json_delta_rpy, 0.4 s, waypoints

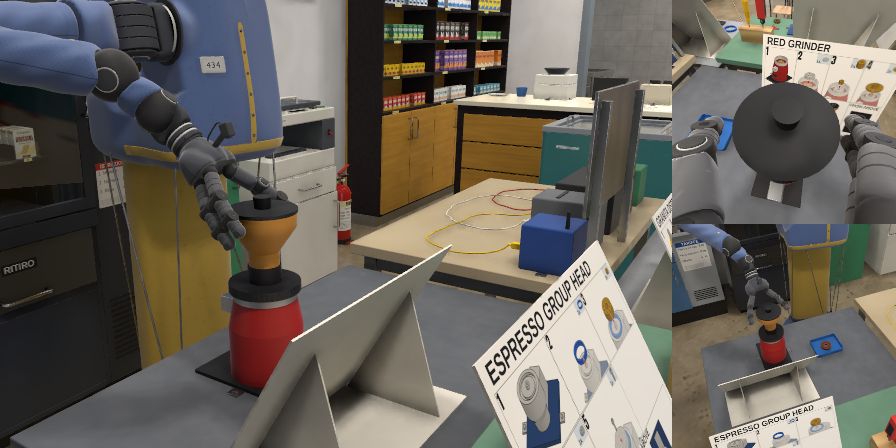R 719 -369 290, 71 27 -65, 34 -94 -2, 152, tips 0 -92 177, 15 90 178, -15 91 178. Base. Camera 1568 -1038 588, -68 68 -28, 71 71 0

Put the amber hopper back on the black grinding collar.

{"arm": {"position": {"x": -57.6, "y": -22.1, "z": 60.2}, "thumb": {"thumb_x": 0.0, "thumb_y": 0.1, "thumb_z": 0.1}, "index": {"index_x": 0.0, "index_y": -0.1, "index_z": 0.1}, "middle": {"middle_x": 0.0, "middle_y": -0.4, "middle_z": -0.1}}, "base": {"forward": 0.1, "left": 0.0, "turn_left": 0.0}}
